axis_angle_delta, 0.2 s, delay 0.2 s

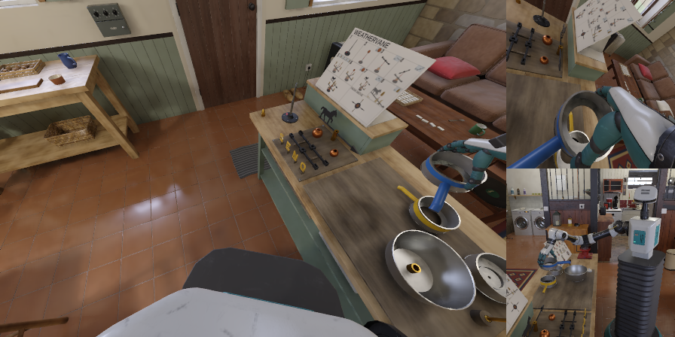R 491 -536 254, -7 0 -100, 100 -2 -7, 96, tips 15 -23 117, 21 117 117, 4 116 120, -13 111 119, -28 109 99. Base. Camera 85 7 677, 59 11 -80, 17 -99 -1

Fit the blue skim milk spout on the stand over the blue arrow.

position: -0.1 0.0 0.0; rotation: 0.67 0.74 -0.02 0.1; thumb: -0.3 2.0 0.6; index: -0.2 -1.0 0.4; middle: 0.1 -1.2 0.3; ring: 0.2 -0.8 0.2; little: 0.0 0.0 0.0
base: 0.1 -0.1 -9.8
